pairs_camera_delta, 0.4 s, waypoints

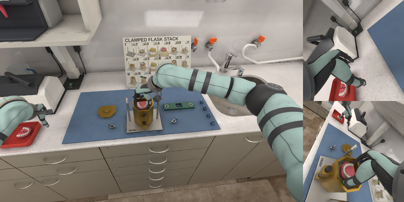R -41 10 634, -2 71 70, -89 -33 31, 34, tips 13 7 105, 13 71 106, 5 37 61. L -479 81 650, -4 69 73, 46 66 -60, 42, tips 13 -2 105, 13 -77 106, 5 -36 62. Camera 582, 1 -72 -69

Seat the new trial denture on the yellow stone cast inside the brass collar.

R: position x=+1 y=-7 z=-7 grip=-2 thumb thumb_x=+0 thumb_y=+0 thumb_z=+0 index index_x=+0 index_y=+2 index_z=+0 middle middle_x=+0 middle_y=+0 middle_z=-6 | L: position x=+91 y=-23 z=+28 rotation rx=-1.2 ry=+5.9 rz=+5.2 grip=+1 thumb thumb_x=+0 thumb_y=+1 thumb_z=+0 index index_x=+0 index_y=+0 index_z=+0 middle middle_x=+0 middle_y=+0 middle_z=+0
